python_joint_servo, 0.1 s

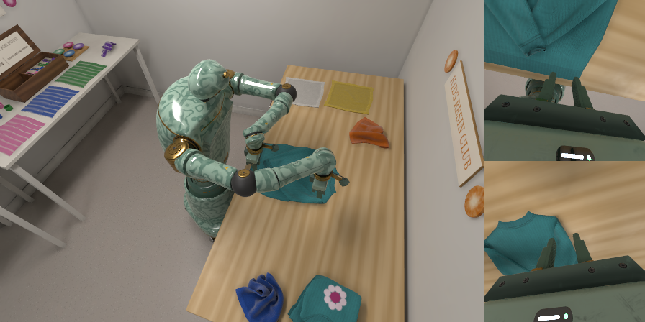R joints 115 19 -104 64 -109 98 -163, 654 -137 930, 10 0 -99, -5 -100 -1, 33. L joints 106 -2 -87 106 130 -113 145, 356 -78 916, 0 1 -100, 1 -100 -1, 32. Torso joints 219. Base. Camera 612 -736 1894, -27 54 -80, 94 34 -8
right.servo_j([2.014, 0.324, -1.822, 1.115, -1.901, 1.704, -2.846])
right.gripper.move(0.033)
left.servo_j([1.859, -0.029, -1.524, 1.847, 2.277, -1.966, 2.533])
left.gripper.move(0.032)
torso.move(0.219)
base.move(0.000, 0.000, 0.000)

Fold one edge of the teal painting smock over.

right.servo_j([1.983, 0.338, -1.825, 1.161, -1.905, 1.686, -2.797])
left.servo_j([1.818, -0.070, -1.553, 1.819, 2.218, -1.943, 2.532])
